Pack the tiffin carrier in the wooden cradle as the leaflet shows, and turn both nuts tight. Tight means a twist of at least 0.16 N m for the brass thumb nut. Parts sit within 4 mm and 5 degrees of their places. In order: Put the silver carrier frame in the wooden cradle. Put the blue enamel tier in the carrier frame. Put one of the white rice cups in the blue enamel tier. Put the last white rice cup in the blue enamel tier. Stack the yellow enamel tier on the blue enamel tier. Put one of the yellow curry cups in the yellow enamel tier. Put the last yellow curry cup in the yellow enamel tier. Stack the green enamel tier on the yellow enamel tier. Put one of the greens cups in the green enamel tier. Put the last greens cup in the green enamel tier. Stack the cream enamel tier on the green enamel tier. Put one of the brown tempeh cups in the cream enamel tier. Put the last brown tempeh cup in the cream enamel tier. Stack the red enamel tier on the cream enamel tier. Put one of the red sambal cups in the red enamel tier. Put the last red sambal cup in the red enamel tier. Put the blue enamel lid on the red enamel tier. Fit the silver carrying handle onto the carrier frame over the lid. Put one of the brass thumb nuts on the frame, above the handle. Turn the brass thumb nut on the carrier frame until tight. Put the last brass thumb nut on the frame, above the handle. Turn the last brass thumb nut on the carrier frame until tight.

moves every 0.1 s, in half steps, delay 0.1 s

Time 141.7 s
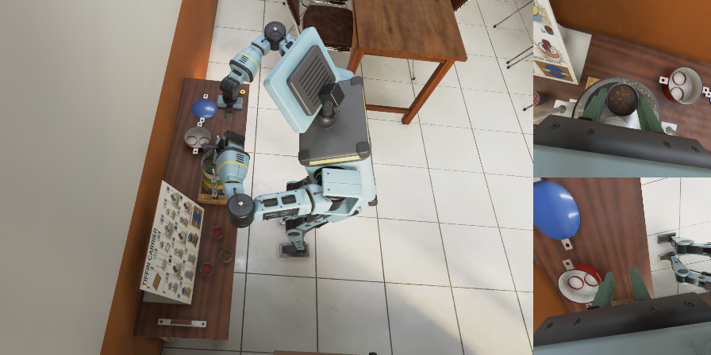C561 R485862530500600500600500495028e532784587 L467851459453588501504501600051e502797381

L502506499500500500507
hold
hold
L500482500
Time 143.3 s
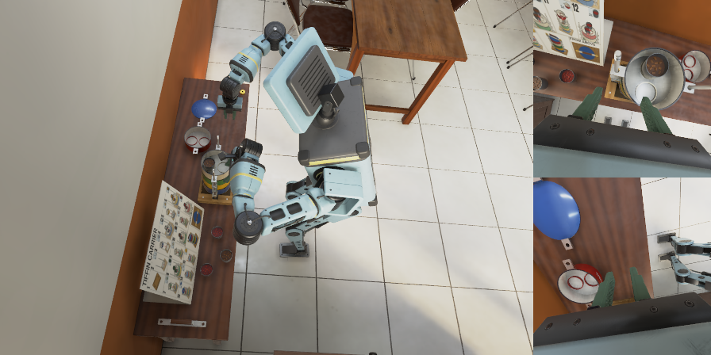C561 R485862530500600500600500495028e532784587 L487844434461592502505500600068e513793356

L503548404499500494500
L504546406
L502548407500500496500
L502548407499500494500
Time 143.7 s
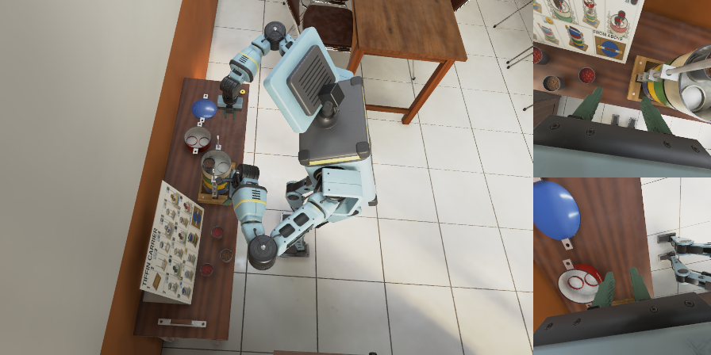C561 R485862530500600500600500495028e532784587 L487853416464593501505500600068e528797338

L501548405501500493500
L503548404502500495500
L503546404500498496500
L502546407499498494500
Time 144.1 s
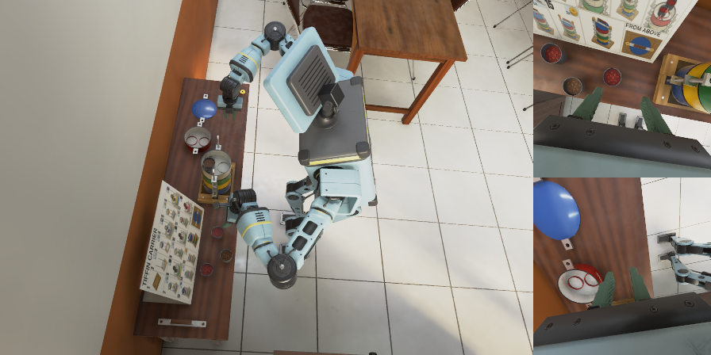C561 R485862530500600500600500495028e532784587 L488863395468595502505500600068e545800326

L502546407499500494500
L502550409500500496500
L504552417500500496500
L503550436500500496500
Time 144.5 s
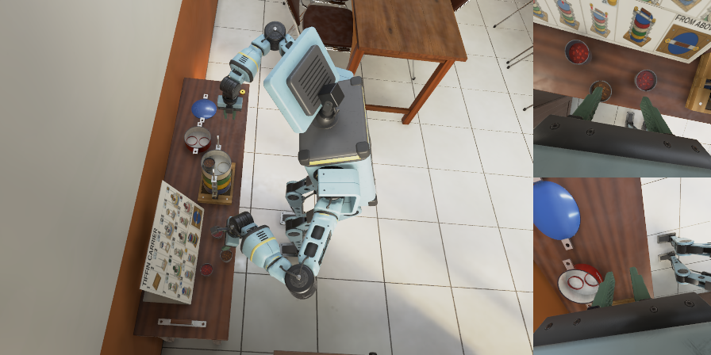C561 R485862530500600500600500495028e532784587 L488875373473596501504500600068e557800321

L501542465
L499528487499500498500
L501512497
hold
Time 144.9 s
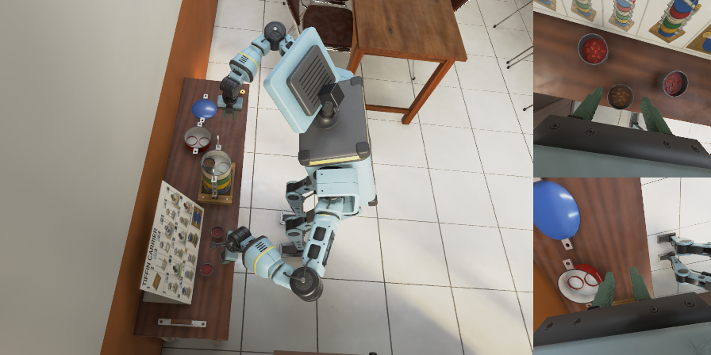C561 R485862530500600500600500495028e532784587 L488882368474597501505500600068e558801321

hold
hold
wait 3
L500520500e492498502
L500538500
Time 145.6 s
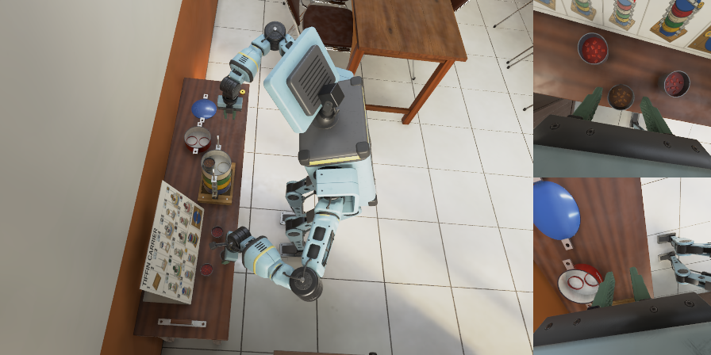C561 R485862530500600500600500495028e532784587 L488883368474597501504500600068e557801321

L500538500
L501532502
L501518502
hold
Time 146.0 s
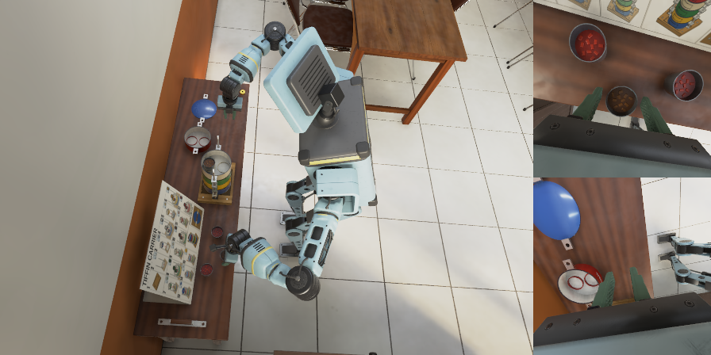C561 R485862530500600500600500495028e532784587 L488890369474597501504500600068e555803322

hold
L502500499500500500479
hold
hold
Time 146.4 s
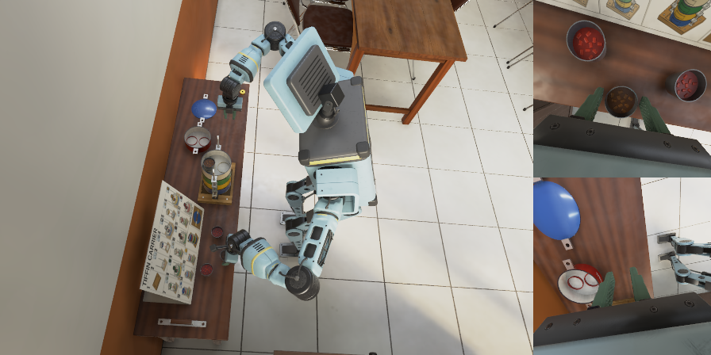C561 R485862530500600500600500495028e532784587 L489890369474597501504500600051e555803322

hold
L500498500
L500486500500500500495
L498470501
L498454504
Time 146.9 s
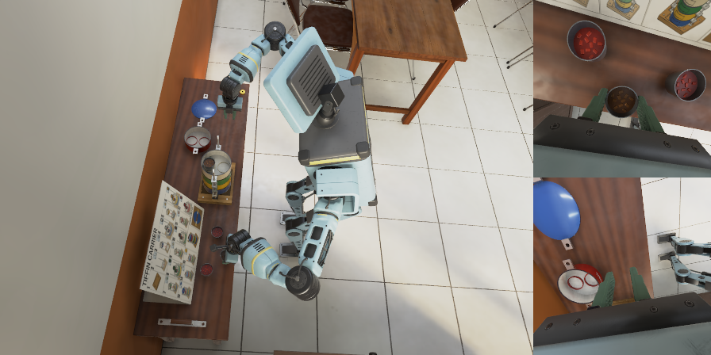C561 R485862530500600500600500495028e532784587 L489887369474597501504500600051e556802321

L499440510
L499426526
L495416544
L494420566
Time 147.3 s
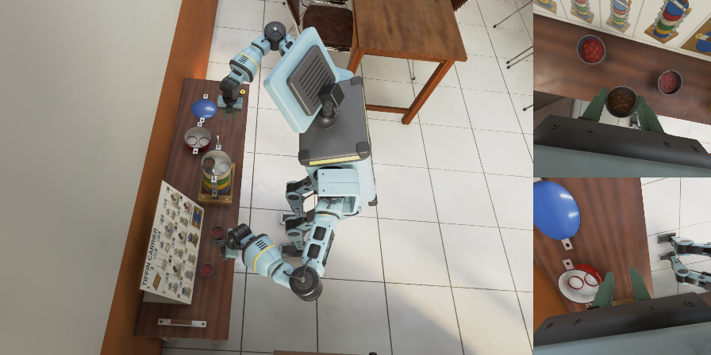C561 R485862530500600500600500495028e532784587 L488874372474597501505500600051e557799321

L492430578
L492442587e432486530
L492452594e424484536
L491456597e421486543
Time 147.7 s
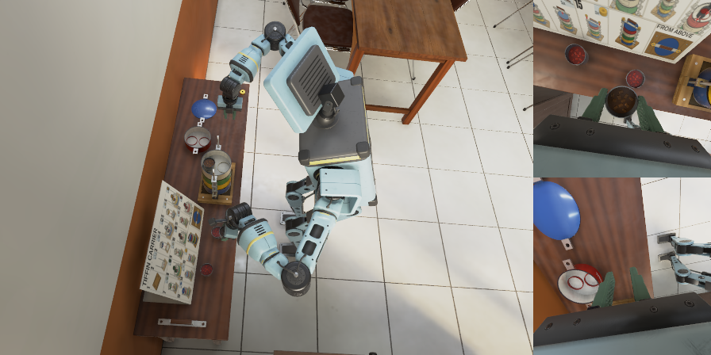C561 R485862530500600500600500495028e532784587 L487859390474597501504501600051e543797327

L491456597e419486553
L493456596e421484559
L491456597e423482567
L490458595e428482571
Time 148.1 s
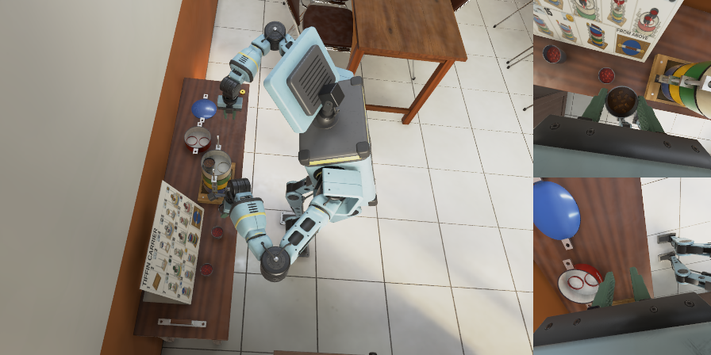C561 R485862530500600500600500495028e532784587 L485850411474597501505501600051e525793340

L490456595e433476577
L493458596
L491456597
L491458597
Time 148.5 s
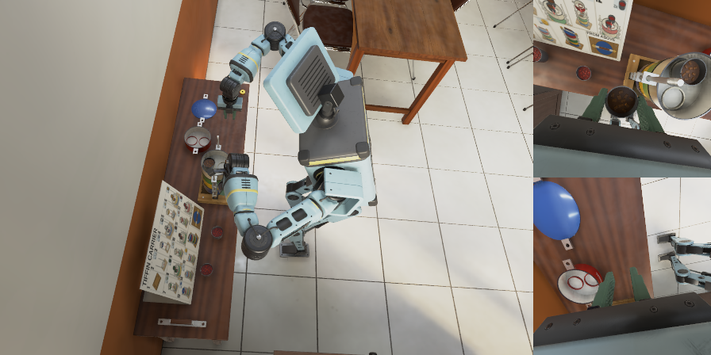C561 R485862530500600500600500495028e532784587 L483839435474597501505500600051e511788358

L491462597501500502500
L492480594e466480590
L493500585
L495518556
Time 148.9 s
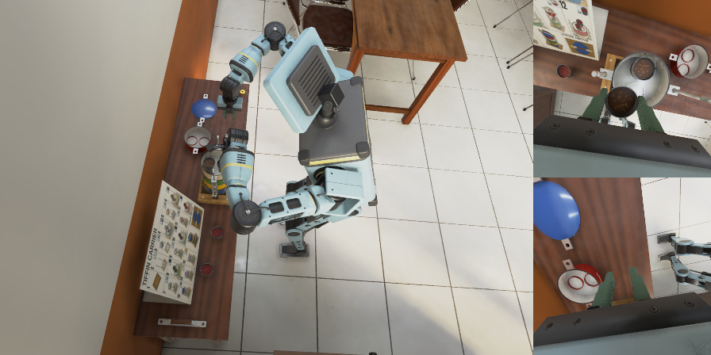C561 R485862530500600500600500495028e532783587 L482834453474597501504500600051e504784377

L498530524
L500520504
hold
hold
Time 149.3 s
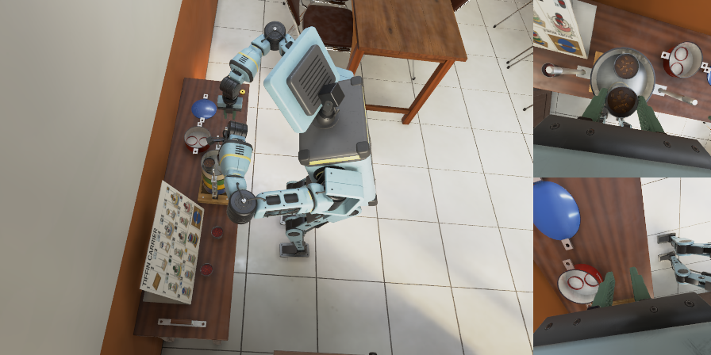C561 R485862530500600500600500495028e532784587 L481839458474596501505500600051e503787380

hold
hold
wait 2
L500524500
L502546499
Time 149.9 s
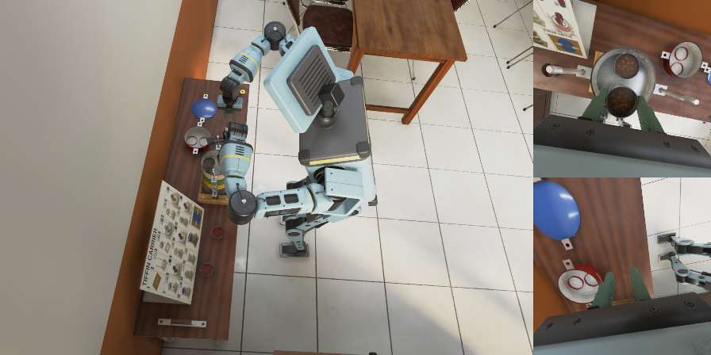C561 R485862530500600500600500495028e532783587 L481839458474596501505500600051e503788380

L502550499
L502540499
L500534500
L500526500
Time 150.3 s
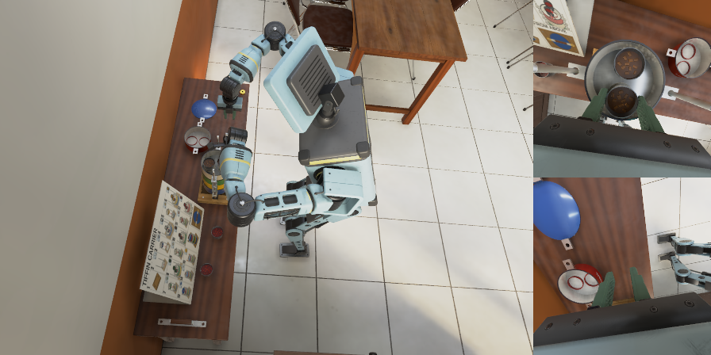C561 R485862530500600500600500495028e532784587 L482849458474597501505500600051e502793380

L500512500
hold
hold
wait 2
L500504500499500498510
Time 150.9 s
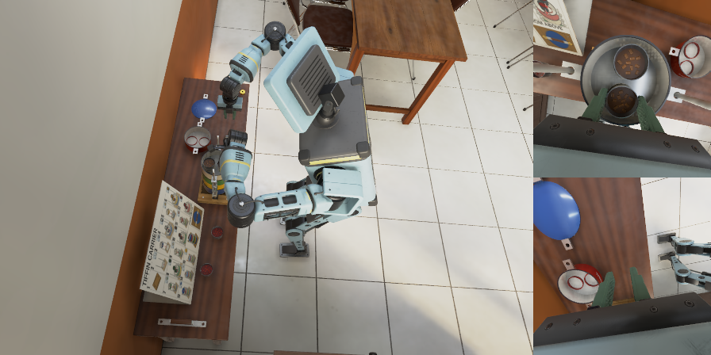C561 R485862530500600500600500495028e532784587 L482851458473596501504500600051e502794380

L500504500499500498507
hold
hold
R493504495 L503484501
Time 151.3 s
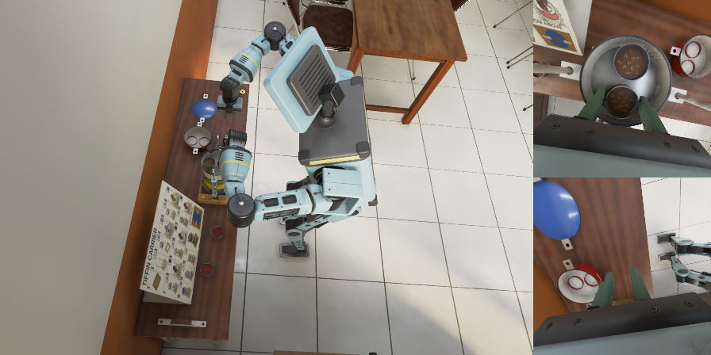C561 R485862530500600500600500495028e532784587 L482851458474597501504500600058e502794380

R480514486 L501456502
R464524472 L503440501501500502500
R447534463 L511442499e502462496
R439540457 L518460478499500503500
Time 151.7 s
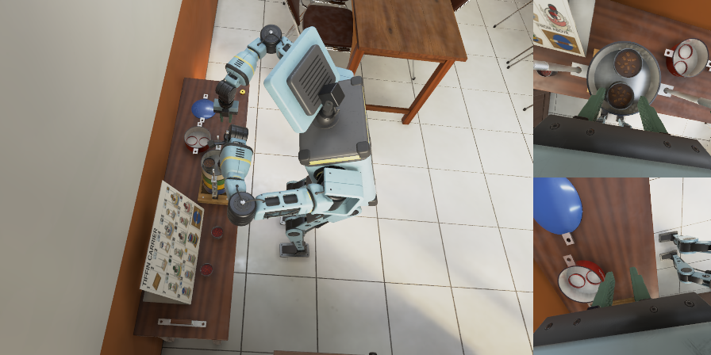C561 R478867525500600500600500495028e525786580 L483841458473596501505500600058e503788380

R438542455e450520436 L521482449500500504500
R441544457 L513502421500500504500
R451546463 L498516407500500504500
R465544474 L487524404500500504500
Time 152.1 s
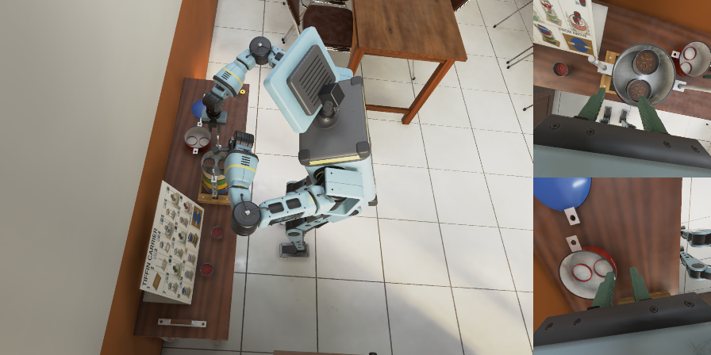C561 R466877516500600500600500495028e516792567 L485840443470595501505500600058e508788365

R480534489 L484524403500500504500
R494522497 L484524403500500504509
L485524400498500505500
L485524400499500507500e567510423
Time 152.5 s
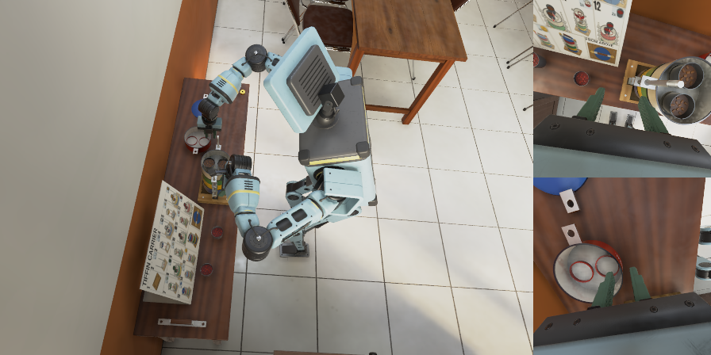C561 R463882515500600500600500495028e514796563 L481845422466594501505500600067e520792346

L484524403e570508428
R500500500 L484524403500500504500e572510436
L483524401501500506500
L483524401501500506500
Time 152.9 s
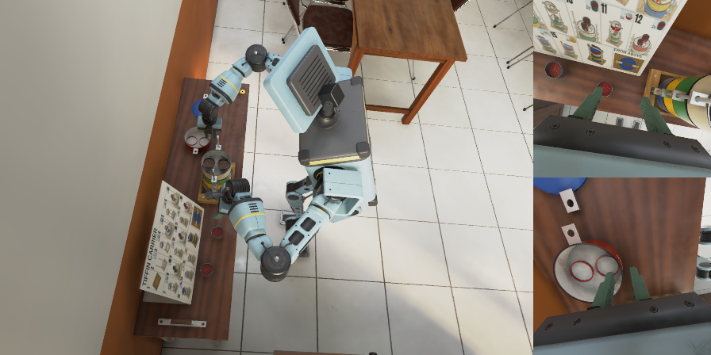C561 R463882514500600500600500495028e514796563 L478851400462593502505500600067e536794331

L483522401498498505500
L484522403498498505500
L484522403498500505500
L486524402500500504500
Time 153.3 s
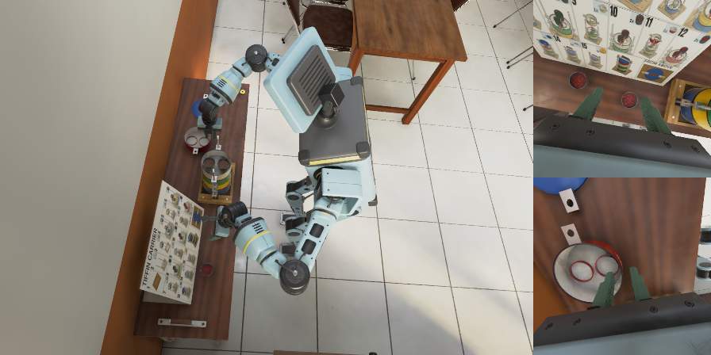C561 R463882515500600500600500495028e514796563 L474856379459591501504500600067e551796323

L483524401501500506500
L483526406501500506500
L486530414499500507500
L490534434
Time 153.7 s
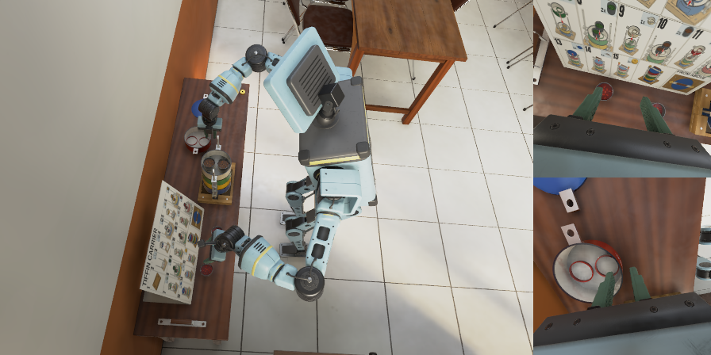C561 R463882514500600500600500495028e514796563 L470863356454589502504500600067e561797319

L494534462499500503500
L497524486
hold
L500500500
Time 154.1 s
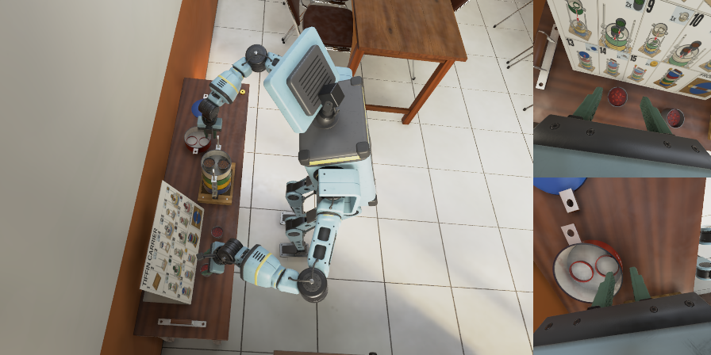C561 R463882515500600500600500495028e514796563 L469867353454589502505500600067e563798319

L500500500
hold
R500508500
R497520499
R497532499
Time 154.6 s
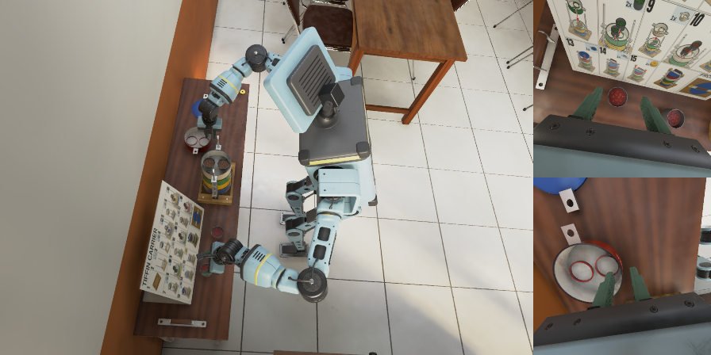C561 R463883514500600500600500495028e514797563 L469867353454589502504500600067e563798319

R497540499
R500538500
R500530500498500501500e500512496
R498518501
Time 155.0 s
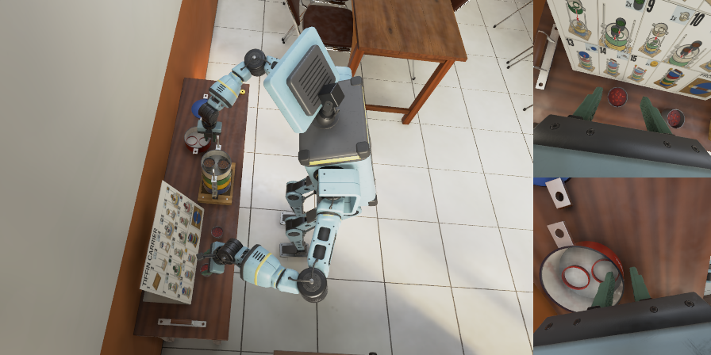C561 R463891514500600500600500496028e513801561 L469867353454589502504500600067e563798319

hold
hold
hold
R500500500500500500472
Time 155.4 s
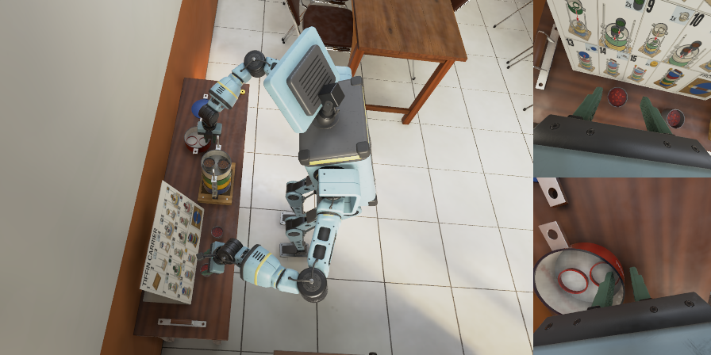C561 R462892514499600499600500496028e513802561 L469867353454589502504500600067e562798319

hold
hold
hold
hold
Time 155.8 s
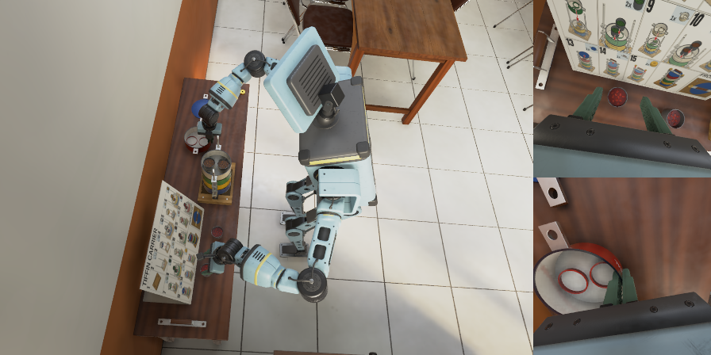C561 R462892514500600499600500495004e513802561 L469867353454589502504500600067e562798319

hold
R500492500
R500478500
R500460500
R500446500
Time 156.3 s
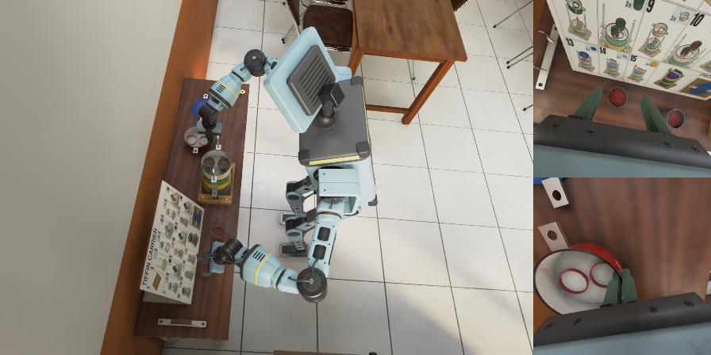C561 R463887514500600499600500496004e514800562 L469867353454589502504500600067e562798319

R500428500
R500408500e505446513
R500396500e507440512
R500392500e508444509
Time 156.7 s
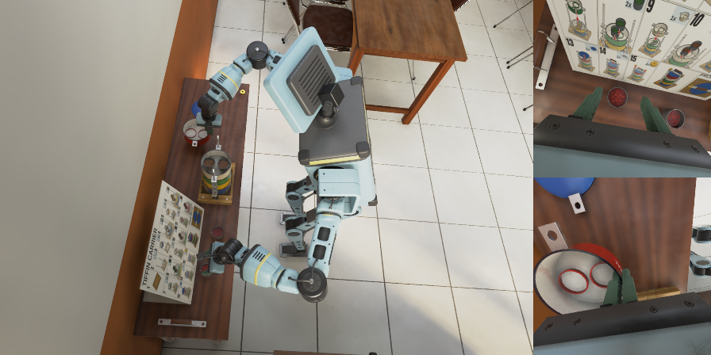C561 R463866514500600499600500495004e515789565 L469867353454589502504500600067e563798319

R501394497e508450507
R502396496e509450504
R506398485e508450498
R509400472e505450488
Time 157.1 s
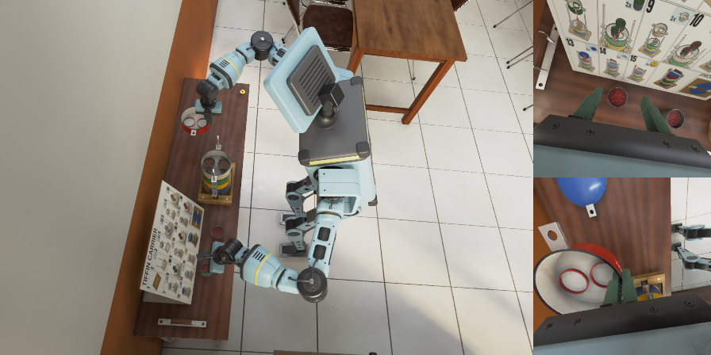C561 R463847513500600499600500495004e517778566 L469867353454589502504500600067e563798319

R514408455502500499500
R518418439
R525438426
R528446415e489464449
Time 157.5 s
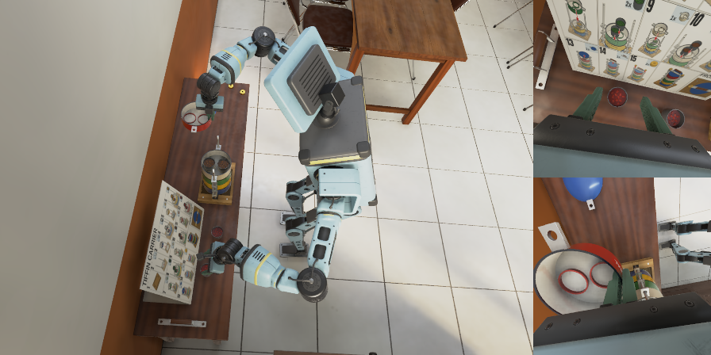C561 R467829500500600500600500495004e516769559 L469867353454589502504500600067e562798319

R529456410e486468439
R528460408e488474438
R528460408e491472436
R530462407501500502500
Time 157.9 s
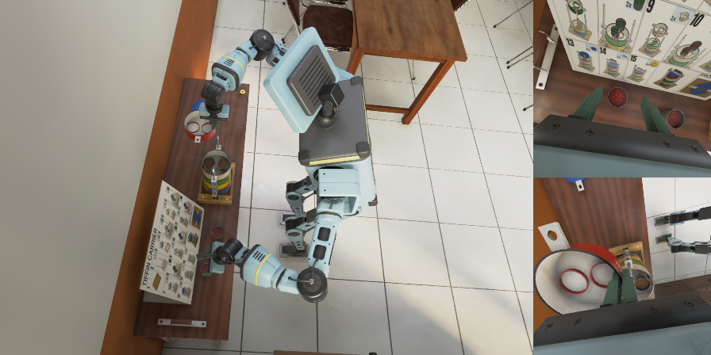C561 R474818478500600500600500495004e514763546 L469867353454589502504500600067e563798319

R528464408
R528472411
R521486428e500488443
R515508457
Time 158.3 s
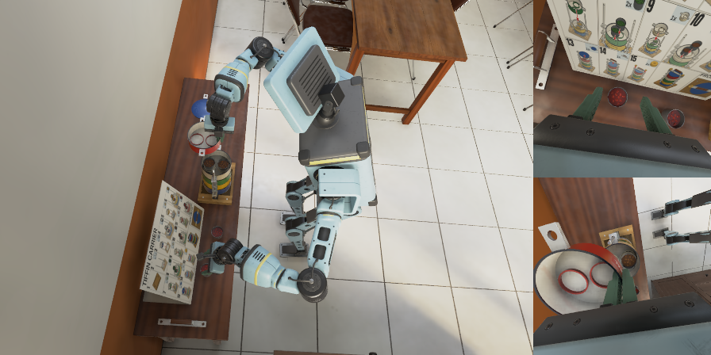C561 R479814461500600500600500495004e513759531 L469867353454589502504500600067e562798319

R507516480
R502510495
hold
hold
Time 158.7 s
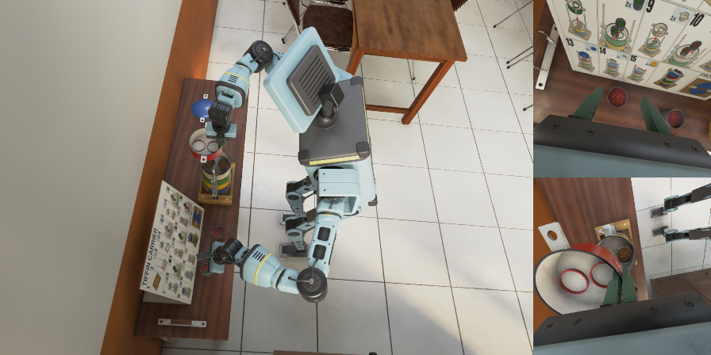C561 R480816459500600500600500495004e512760529 L469867353454589502504500600067e563798319

hold
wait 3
R518506495
R536516491
R544526489498502501500
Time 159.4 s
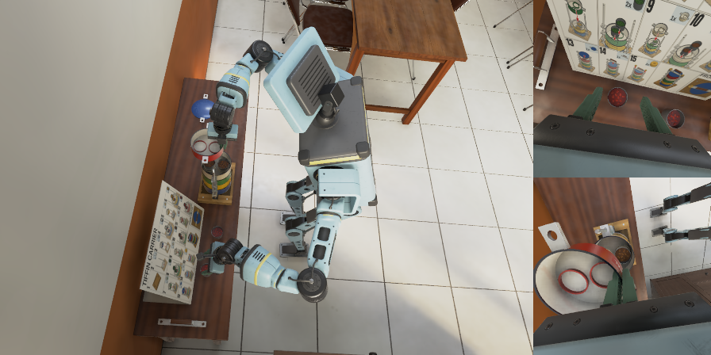C561 R485818457500600500600500495004e512760529 L469867353454589502504500600067e563798319

R540534489
R524544493e496510500
R508550498e496512500
R502542499
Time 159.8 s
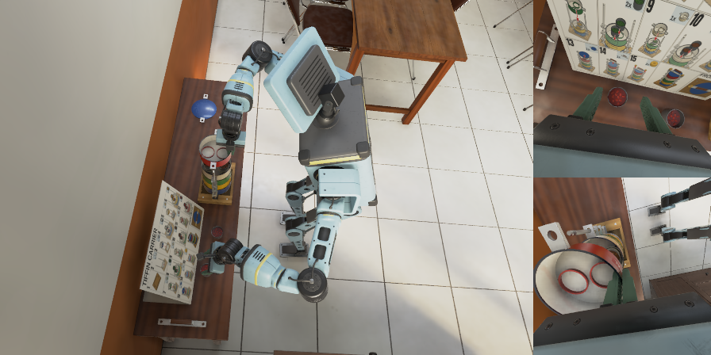C561 R489827456500600499600500494004e511762530 L469867353454589502504500600067e563798319

R500532500
R500522500
R500518500
R500510500 L500500500
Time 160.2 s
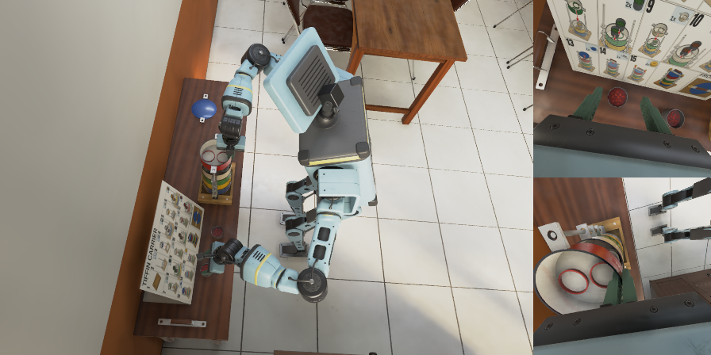C561 R489833456500600499600500494004e510765530 L469867353454589502504500600067e563798319

hold
hold
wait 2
R500512500
R500524500
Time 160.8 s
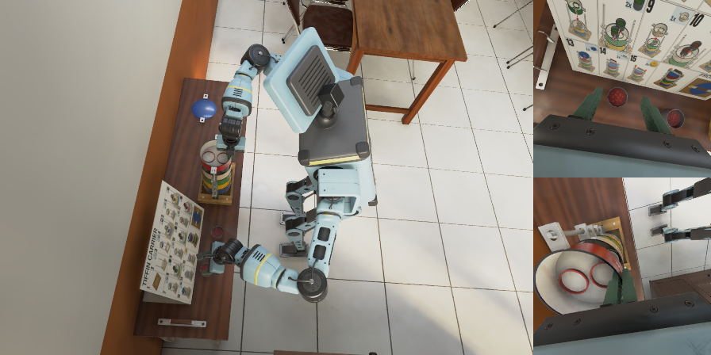C561 R489834456500600499600500494004e510766530 L469867353454589502504500600067e563798319

R500530500
R499528498
R502528499
R500524500
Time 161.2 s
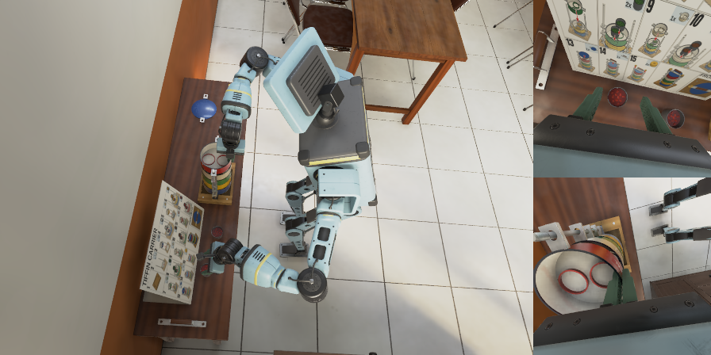C561 R489840456500600499600500494004e509770529 L469867353454589502504500600067e563798319

R500514500
hold
R501504502500500500500
hold
hold
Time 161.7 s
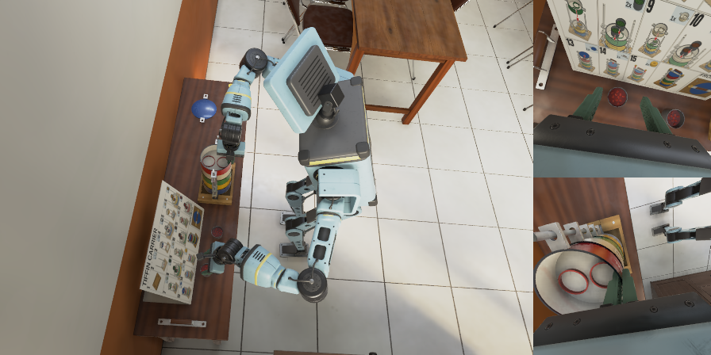C561 R489842456500600499600500494004e508771530 L469867353454589502504500600067e563798319

R500504500500500500520
hold
hold
hold
R500482500e504486500 L500510500
